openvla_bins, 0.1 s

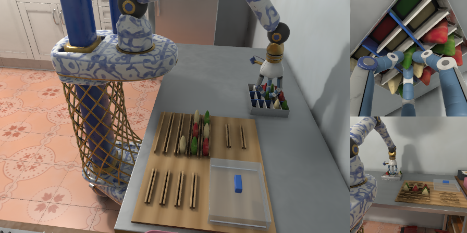R 380 -98 1114, 7 78 63, 98 -17 11, 16, tips 0 -17 147, 14 8 147, -14 7 147. Base. Camera 629, 2 -80 -60

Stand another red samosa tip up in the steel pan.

128 128 128 128 128 128 33 128 128 128 128 128 128 128 128 128 128 128 128
